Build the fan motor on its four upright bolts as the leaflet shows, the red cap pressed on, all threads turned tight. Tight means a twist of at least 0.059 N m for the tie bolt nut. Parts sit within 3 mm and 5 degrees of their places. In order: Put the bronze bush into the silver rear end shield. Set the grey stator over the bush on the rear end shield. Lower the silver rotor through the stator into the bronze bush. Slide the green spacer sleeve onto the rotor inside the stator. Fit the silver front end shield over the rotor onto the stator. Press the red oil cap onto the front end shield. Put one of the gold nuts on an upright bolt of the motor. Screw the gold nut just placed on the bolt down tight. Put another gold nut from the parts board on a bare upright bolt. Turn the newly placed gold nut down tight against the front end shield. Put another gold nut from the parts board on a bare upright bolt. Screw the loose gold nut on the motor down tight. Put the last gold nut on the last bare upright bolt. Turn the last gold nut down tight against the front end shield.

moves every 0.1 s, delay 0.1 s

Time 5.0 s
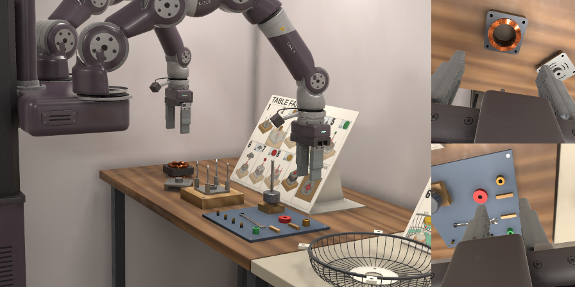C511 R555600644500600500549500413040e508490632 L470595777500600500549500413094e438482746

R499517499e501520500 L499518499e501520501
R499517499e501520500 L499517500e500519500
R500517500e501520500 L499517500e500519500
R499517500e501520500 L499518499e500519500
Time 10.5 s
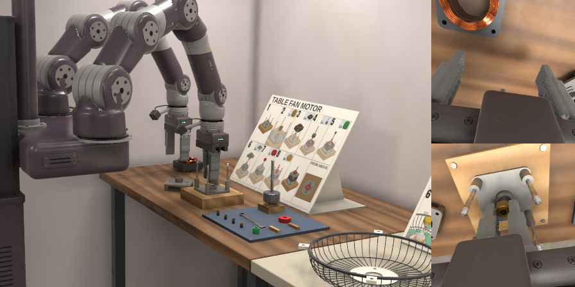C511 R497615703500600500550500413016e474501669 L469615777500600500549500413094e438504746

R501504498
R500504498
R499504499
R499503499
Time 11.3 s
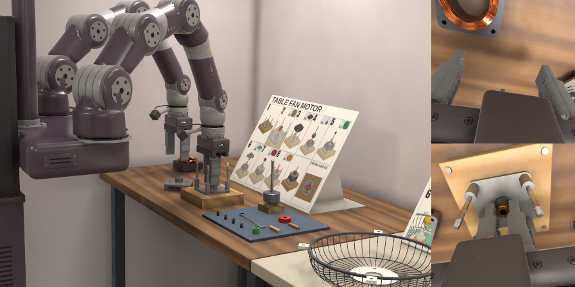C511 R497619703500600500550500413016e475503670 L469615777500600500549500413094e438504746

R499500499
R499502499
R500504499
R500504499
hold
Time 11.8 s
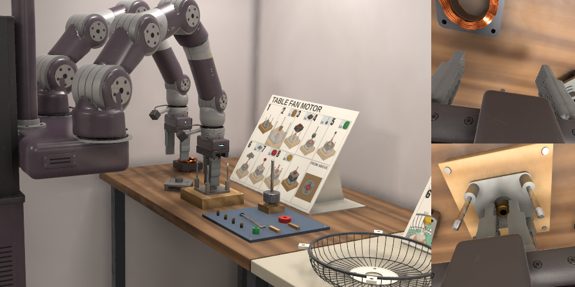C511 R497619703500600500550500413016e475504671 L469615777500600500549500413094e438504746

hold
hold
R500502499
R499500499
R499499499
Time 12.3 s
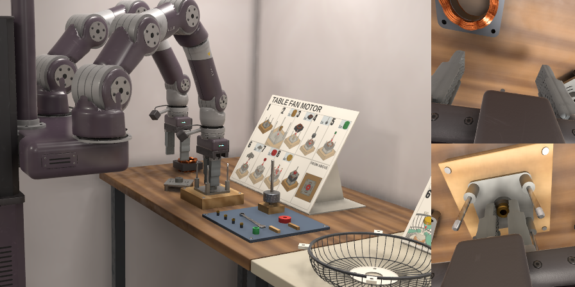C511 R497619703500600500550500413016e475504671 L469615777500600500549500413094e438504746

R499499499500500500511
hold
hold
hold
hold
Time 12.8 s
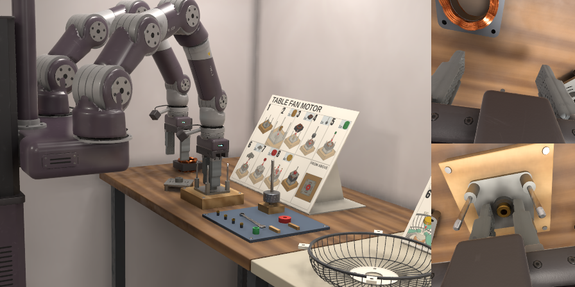C511 R497619703500600500550500413027e475504671 L469615777500600500549500413094e438504746

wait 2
R501490497 L504498510
R503480493500500500507 L509496523
R510474482 L513496533500500499500
R518472471 L515498537
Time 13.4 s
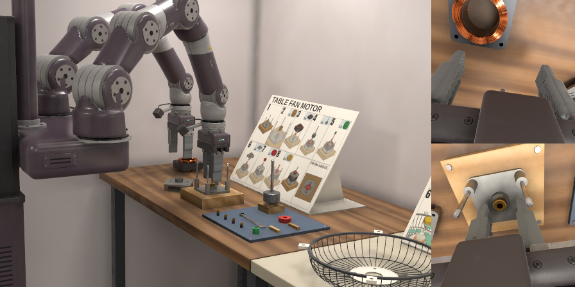C511 R498614701500600500550500413034e474501669 L472614784500600499549500413094e438507748

R525471465 L512502530
R529471463 L508505520
R533471463 L504503510
R535472464
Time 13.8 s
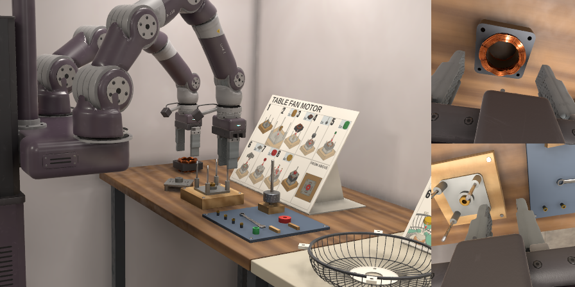C511 R509601687499600500550501413034e477491656 L477616796500600499549499413094e440517754

R538473467
R541474469
R543475473
R543478476
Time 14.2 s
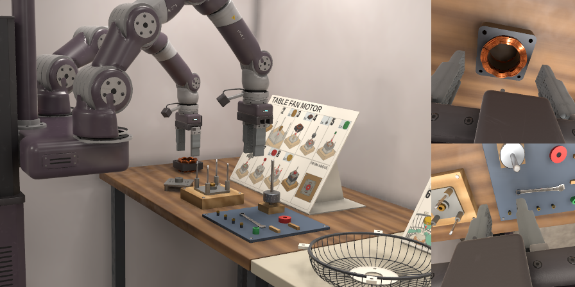C511 R526590674499600501550501413034e482486646 L477616796500600500549499413094e440517754

R537485482
R529490488499501499500
R515496494
R504498497
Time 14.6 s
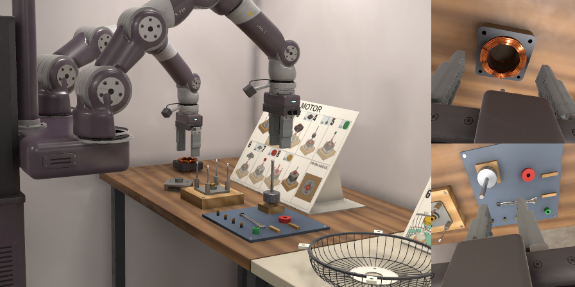C511 R541584667499600500549500413034e488488641 L477616796500600500549500413094e440517754

hold
hold
hold
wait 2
L500499498
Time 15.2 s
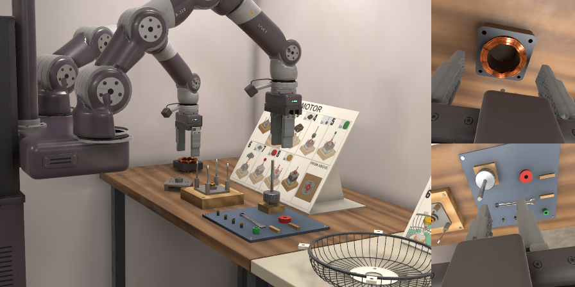C511 R541584667500600500549500413034e488489641 L477616796500600500549499413094e440517754

hold
hold
hold
L499511499501500500500
L499522499
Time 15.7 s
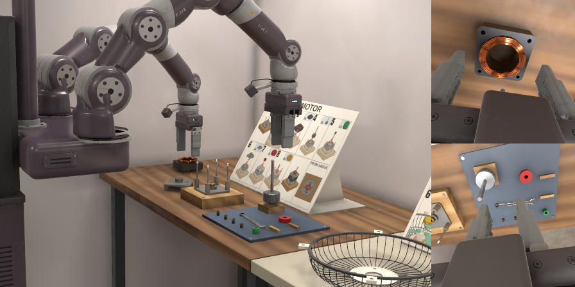C511 R541584667500600500549500413034e488489641 L478616796500600500549499413094e440517754

L499526499
L499524500
L499514499
L500503499
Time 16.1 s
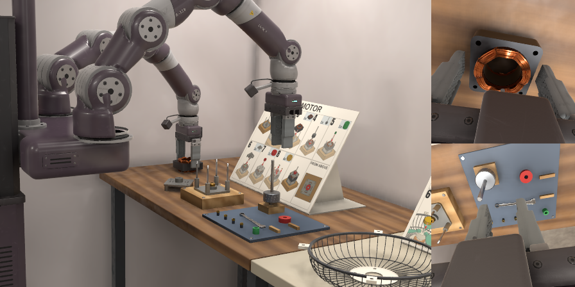C511 R541584667500600500549500413034e488489641 L477625796500600500549500413094e441525756

hold
L499499499500500500460
L499499500500500500460
L499499500500500500460
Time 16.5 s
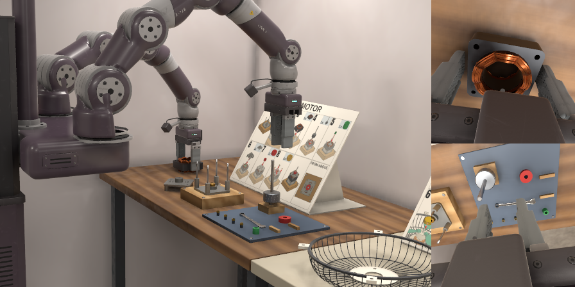C511 R541584667500600500549500413034e488489641 L477628796500600500549500413085e442525756

L500499500500500500490
L500499499500500500490
L500499499500500500490
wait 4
L499484500
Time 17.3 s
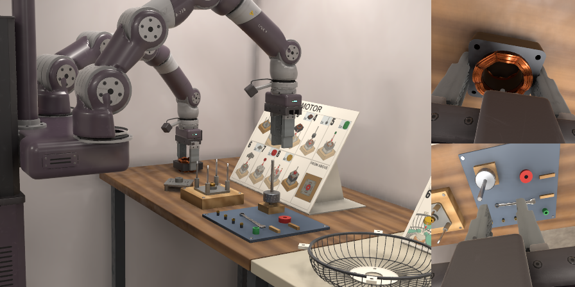C511 R541584667500600500549500413034e488489641 L477628796500600500549500413076e442526756

L499469498
L502457492
L503454481
L507459468
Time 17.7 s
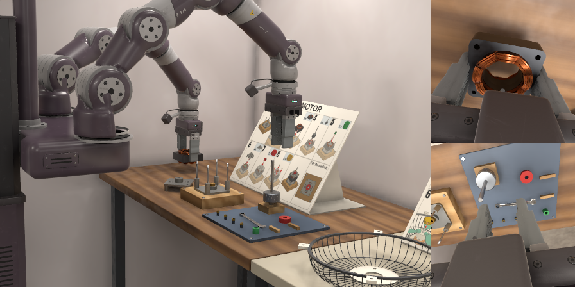C511 R541584667500600499549500413034e488489641 L477620796500600500549500413076e440517754

L510466458
L511474451
L511479449
L511483447
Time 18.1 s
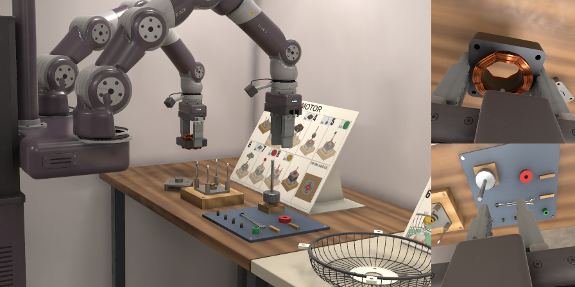C511 R541584667500600500549500413034e488489641 L481606781500600501549501413076e441503742

L511485446
L512486446
L512488446
L512490446
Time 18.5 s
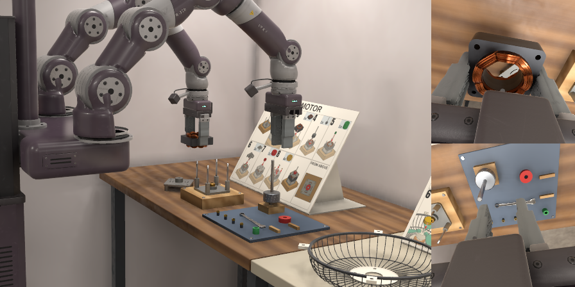C511 R541584667500600500549500413034e488489641 L486599756500600501549501413076e442494729

L512491446
L511492446
L511493446
L512493446
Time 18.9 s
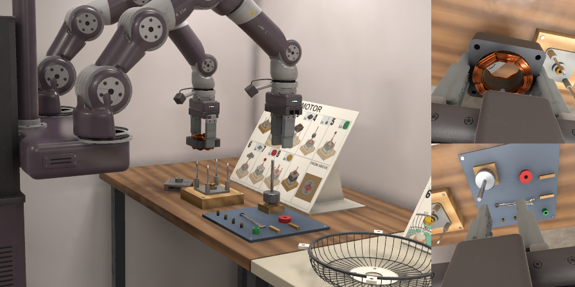C511 R541584667500600500549500413034e488489641 L491597733500600501549501413076e444490717

L511495447
L510497449
L509499456
L506505471
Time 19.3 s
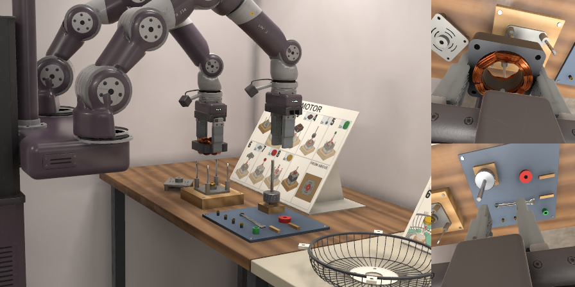C511 R541584667500600500549500413034e488489641 L496596711500600501549501413076e446490705

L503509486
L500506496
hold
hold
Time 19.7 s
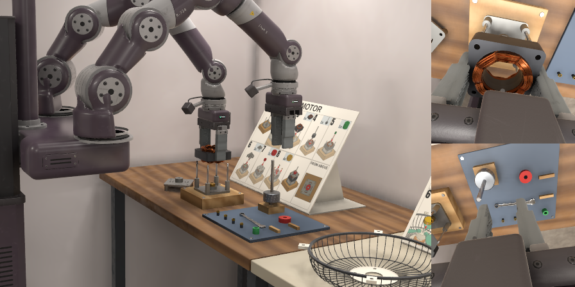C511 R541584667500600500549500413034e488489641 L498600703500600500549500413076e449492701

hold
hold
hold
hold
L498497501
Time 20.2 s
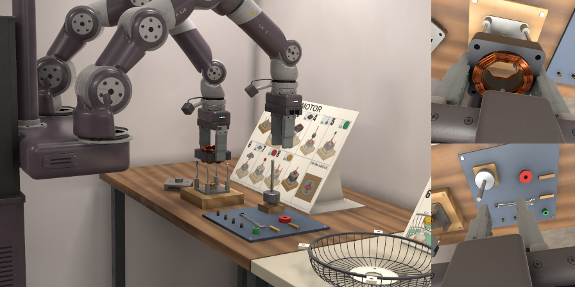C511 R541584667500600500549500413034e488489641 L498600703500600500549500413076e449492701

hold
hold
hold
L499499500
L499501500
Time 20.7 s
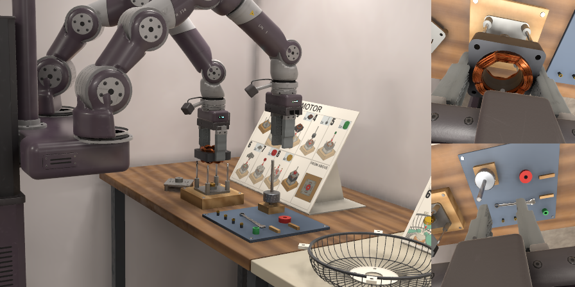C511 R541584667500600500549500413034e488489641 L497600703500600500549500413076e449492701

L499502500500500499500
L499502500
L498502500
L498502500
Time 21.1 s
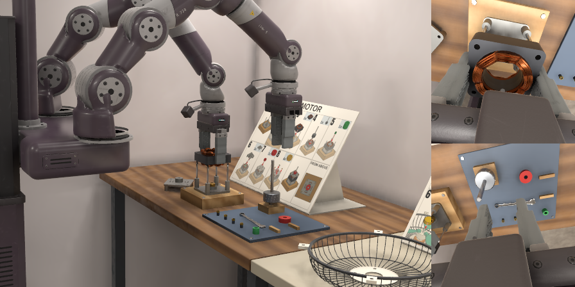C511 R541584667500600500549500413034e488489641 L498602703501600500549500413076e449493701

L498502500
L499503500
L499503500
L499502500
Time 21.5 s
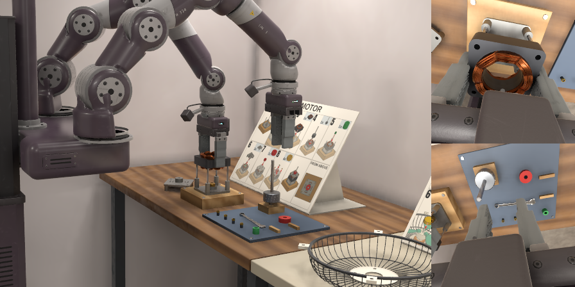C511 R541584667500600500549500413034e488489641 L497604703501600500549500413076e450494701

L499502500
L499502500
L498502500
L499502500
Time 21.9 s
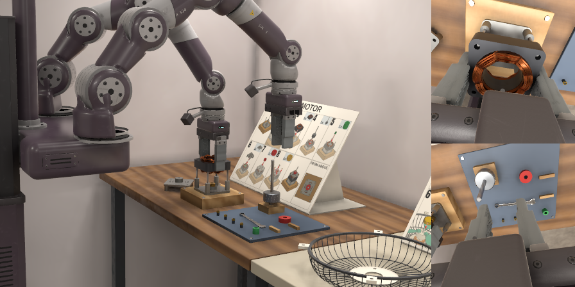C511 R541584667500600500549500413034e488489641 L497606703501600500549500413076e451496701

L499503500
L499503500
L498502500
L498502500
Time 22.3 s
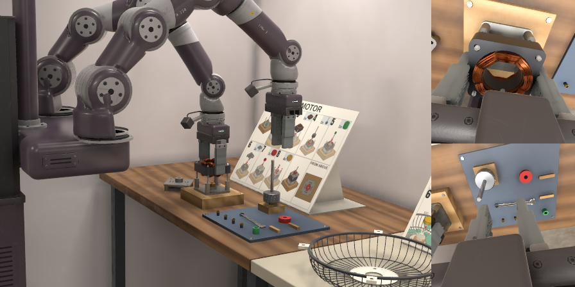C511 R541584667500600500549500413034e488489641 L498609703501600500549500413076e452498701

L499502500
L499503500
L499503500
L498502500
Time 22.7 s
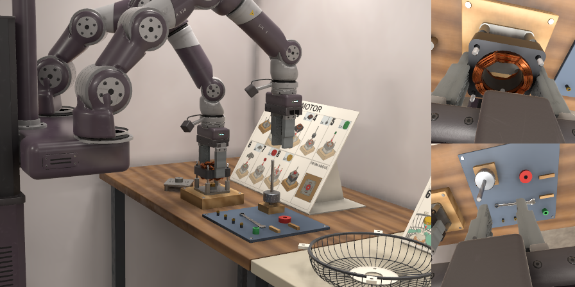C511 R541584667500600500549500413034e488489641 L497612703501600500549500413076e453499701

L498502500
L498502500
L499502500
L499502500
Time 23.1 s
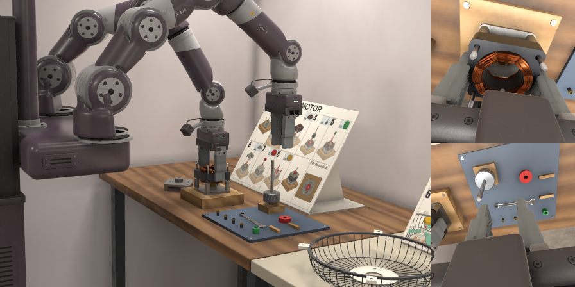C511 R541584667500600500549500413034e488489641 L497614703501600500549500413076e454501701

L499501500
hold
L499500500
hold
hold
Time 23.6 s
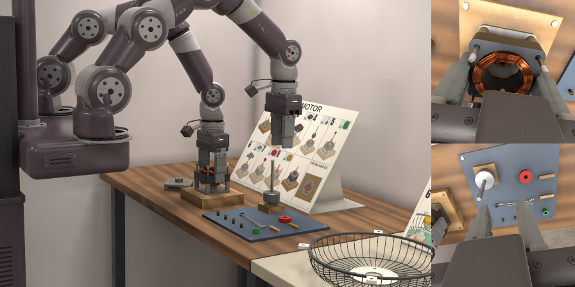C511 R541584667500600500549500413034e488489641 L497615703500600501549500413076e455501701

L499497500
hold
hold
hold
L499499500500500500518
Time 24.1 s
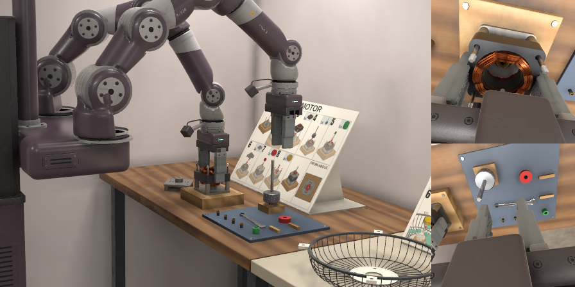C511 R541584667500600500549500413034e488489641 L497615703500600500549500413076e455501701

hold
hold
hold
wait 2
L498486500
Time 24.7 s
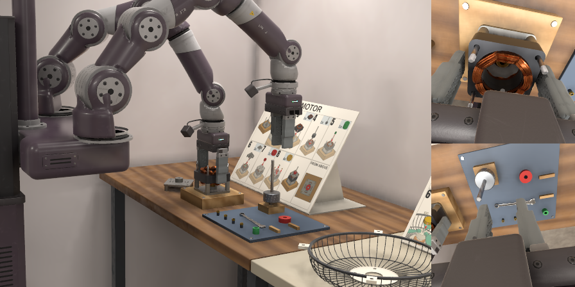C511 R541584667500600500549500413034e488489641 L497615703500600501549500413094e455501701

R499499500 L498471501500502500500
L493459507500507500500
L487455516500512500500
L480461527500515500500
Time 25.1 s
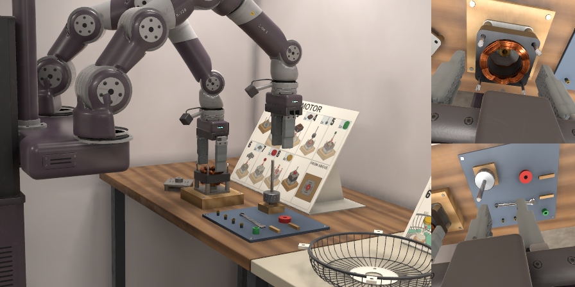C511 R541584667500600500549500413034e488489641 L497604704501600501545500411094e450494702

L474469536500516501500
L469477541500515501500
L468484543500515501500
L466489546500515501500
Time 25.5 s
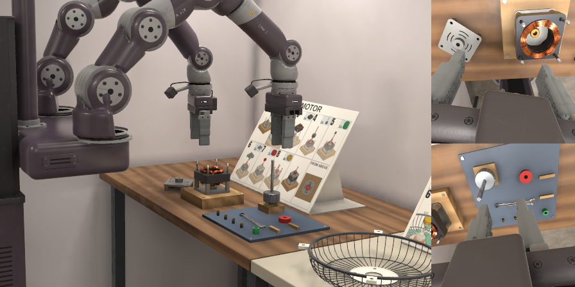C511 R541584667500600500549500413034e489489641 L489591716501600500526500404094e438483708

R498500501 L466492546501515501500
R493506510 L467496544501516501500
R489512518 L469499541501516501500
R489516519 L478502530501513501500
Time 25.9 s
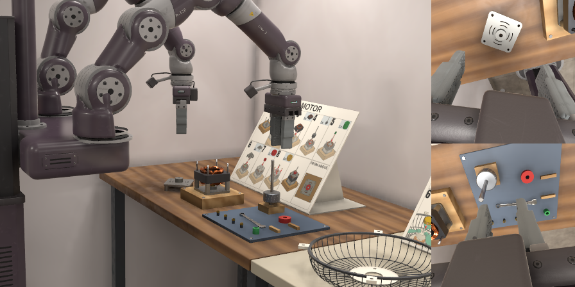C511 R540585669500600500549500413034e488489642 L473587738501600499501499400094e429480717

R492516514 L487504516501509501500
R495510507500499500500 L494503506
hold
hold
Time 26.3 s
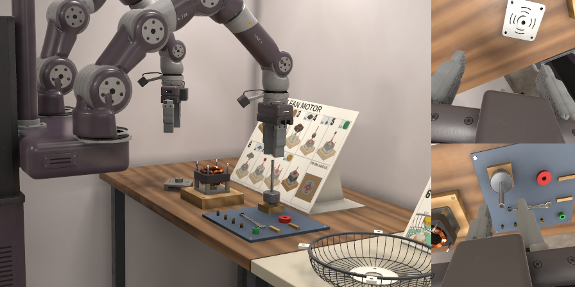C511 R537592675500600499549499413034e489493646 L467588747500600499487499401094e427480721

L498499499500500500500
hold
hold
R498506500
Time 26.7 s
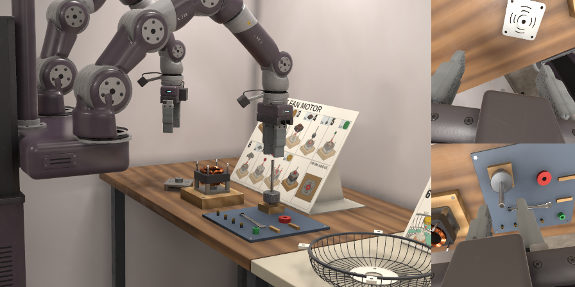C511 R537592675500600499550500413034e489492646 L467588746500600500487500401094e426480721

R497514501
R498520501
R499523500
R499521499
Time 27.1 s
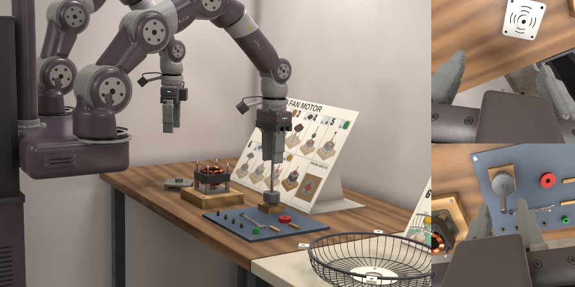C511 R536597675500600499550499413034e490495648 L467588746500600500487500401094e427480721

R499516499
R499509499
hold
hold
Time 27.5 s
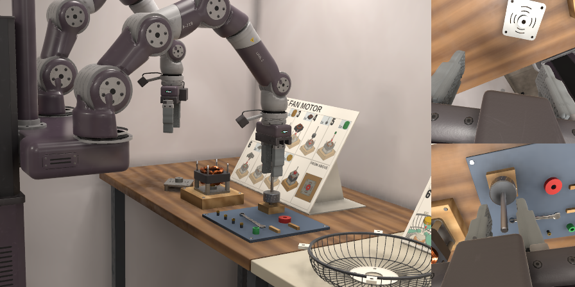C511 R536605675500600499550500413034e493499649 L467588746500600500487500401094e426480721

R499499500500501500466
hold
hold
hold
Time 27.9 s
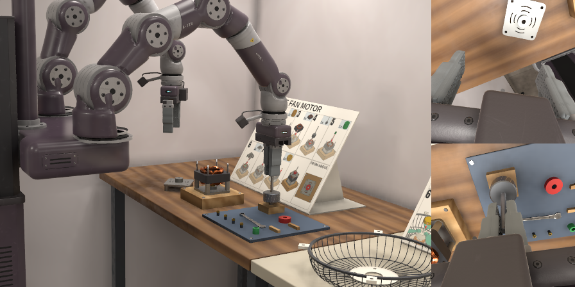C511 R536605675500600499549499413007e493499649 L467588746500600500487500401094e427480721

hold
hold
R499486499
R499472499
R494461500 L499499500
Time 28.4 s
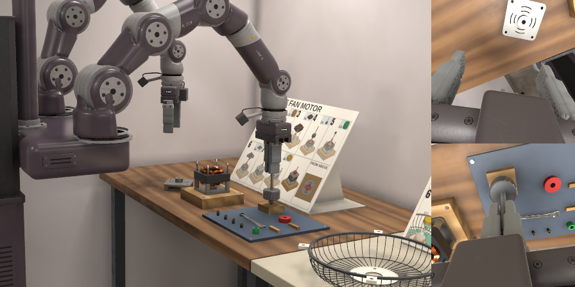C511 R536601675499600499549500413007e492498649 L467588747500600500487500401094e426480721

R487455502
R477457506
R468464510
R461473515
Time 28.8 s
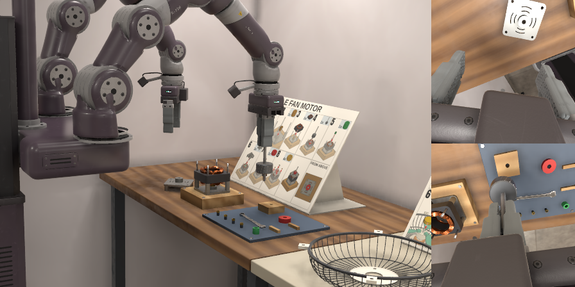C511 R529584677500600499549499413007e484488646 L467588747500600500487500401094e427480721

R458480519
R458487524501499501500
R459493529
R462499533
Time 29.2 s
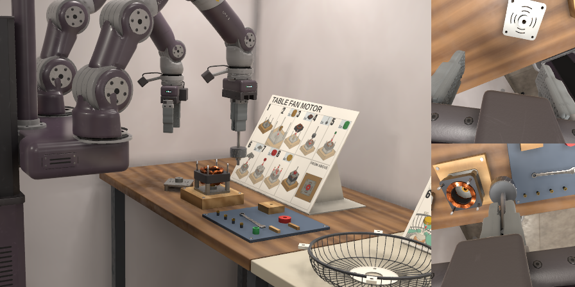C511 R512577686500600499550500413007e472480647 L467588747500600500487500401094e427480721

R466506534
R474514531
R481521526
R489523516
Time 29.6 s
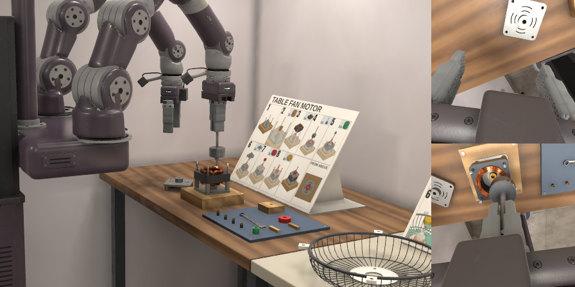C511 R499582700499600499550499413007e467482654 L467588747500600500487500401094e427480721

R495521507
R498512501
R499503499
hold
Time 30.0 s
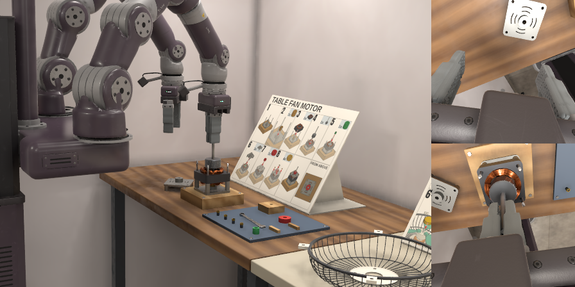C511 R498589703499600500550500413007e468487660 L467588747500600500487500401094e427480721

hold
R499499499
R499500499
R498502499
R498503499
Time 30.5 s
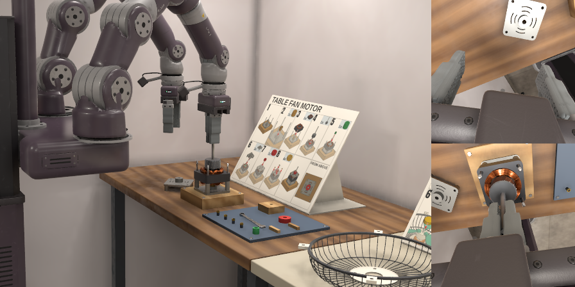C511 R497590703499600500550500413007e468487660 L467588747500600500487500401094e427480721

R499504499
R499504499
R499504499
R499504499
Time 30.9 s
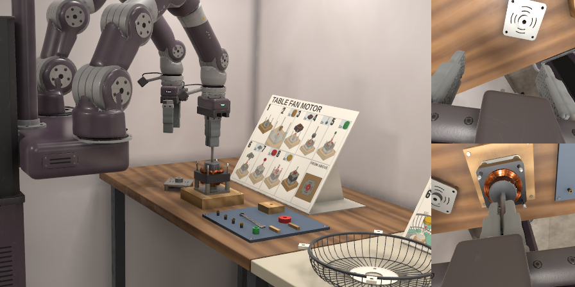C511 R497592703499600500550500413007e468488661 L467588747500600500487500401094e427480721

R500503499
R500503499
R499503499
R499504499
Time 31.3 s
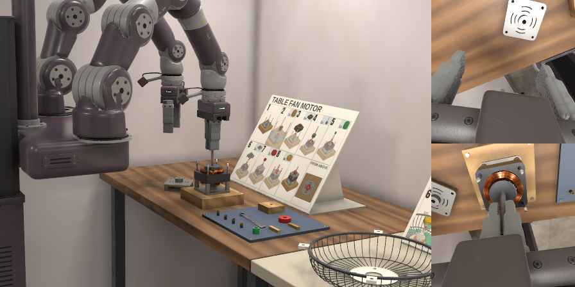C511 R497594703499600500550500413007e469489661 L467588747500600500487500401094e427480721

R499504499
R499504499
R499504499
R499504499
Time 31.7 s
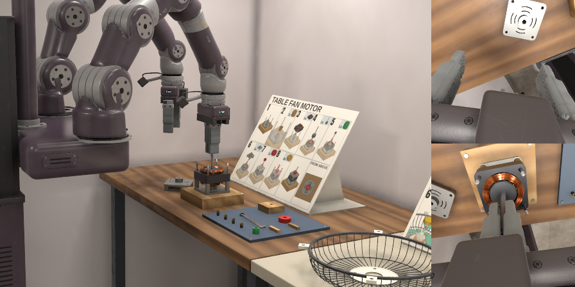C511 R497597703499600499550500413007e469490662 L467588747500600500487500401094e427480721

R500503499
hold
hold
hold
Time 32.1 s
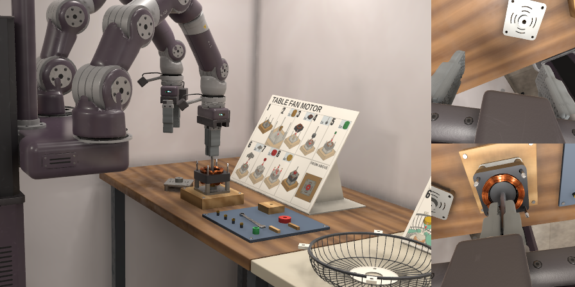C511 R497598703499600499550500413007e470491663 L467588747500600500487500401094e427480721

R500498499
hold
hold
hold
R499499499500500500527
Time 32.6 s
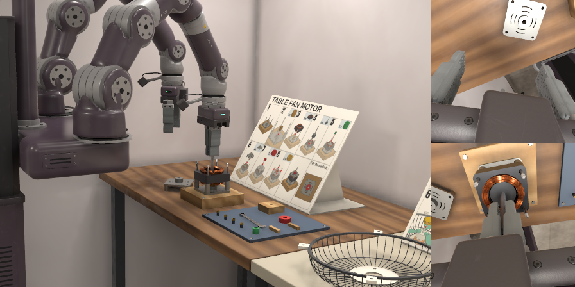C511 R497598703499600499550500413007e470491663 L467588747500600500487500401094e427480721

hold
hold
hold
hold
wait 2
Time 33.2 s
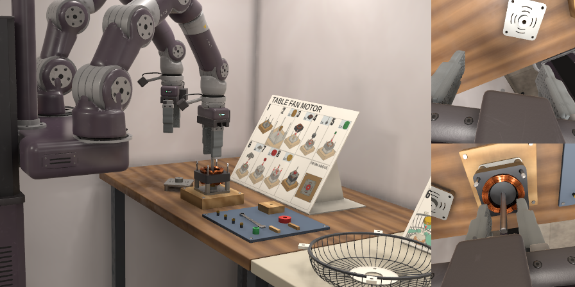C511 R497598703499600499550500413034e470491663 L467588747500600500487500401094e427480721

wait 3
R499487498
R499473496
R499461492
R500454487
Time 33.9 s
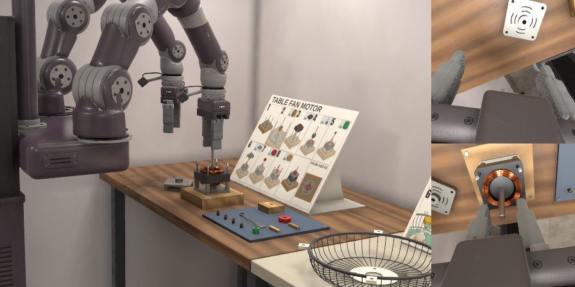C511 R497591702499600500550500413034e468488660 L467588747500600499487499401094e427480721

R501455478
R503461468499501500500
R506473459
R508485453499500500500
